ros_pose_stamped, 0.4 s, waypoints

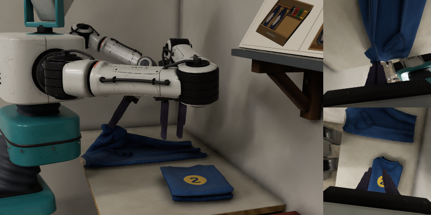R 392 -161 158, 4 17 -99, 98 -22 0, 38. L 359 210 104, -50 15 -85, -29 -96 1, 3. Base. Camera -223 -1137 489, 50 84 -21, 86 -51 2
right_pose: {position: {x: 0.3918, y: -0.1612, z: 0.1581}, orientation: {x: -0.778, y: -0.622, z: -0.068, w: 0.052}}
right_gripper: {position: 0.0384}
left_pose: {position: {x: 0.3592, y: 0.2105, z: 0.1038}, orientation: {x: -0.951, y: 0.143, z: 0.270, w: 0.037}}
left_gripper: {position: 0.0033}
base: {forward: 0.0000, left: 0.0000, turn_left: 0.000}

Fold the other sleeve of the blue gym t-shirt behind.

left_pose: {position: {x: 0.3518, y: 0.1843, z: 0.0976}, orientation: {x: -0.964, y: 0.044, z: 0.260, w: 0.014}}
left_gripper: {position: 0.0003}
